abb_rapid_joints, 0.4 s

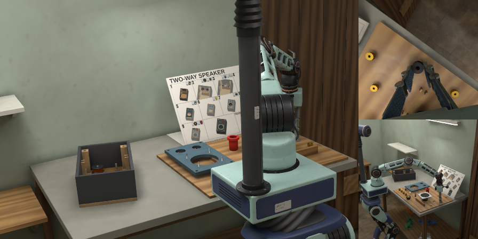R joints 24 69 -37 56 40 60 -19, 551 -444 34, 7 -6 -100, -63 -77 1, 28. Torso joints 355. Base. Camera -1165 812 796, 87 -39 -31, -43 -90 -7
MoveAbsJ [24.2,68.9,-37.0,55.9,39.5,60.5,-18.7], vmax, fine, tool0;
g_MoveTo 27.8;
Set_torso [354.9];
Set_base [0.0,0.0,0.0];

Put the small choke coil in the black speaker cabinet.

MoveAbsJ [22.3,66.3,-37.9,58.4,39.4,61.1,-18.5], vmax, fine, tool0;
g_MoveTo 16.4;
Set_base [0.0,-0.1,0.0];
